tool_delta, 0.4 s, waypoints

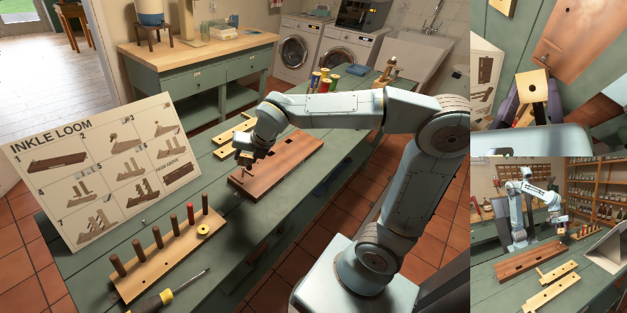R 75 467 544, -19 96 22, 98 20 -2, 43. Camera 601, 3 65 76, 100 -5 0

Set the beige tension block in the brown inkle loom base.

R524497505514517453491
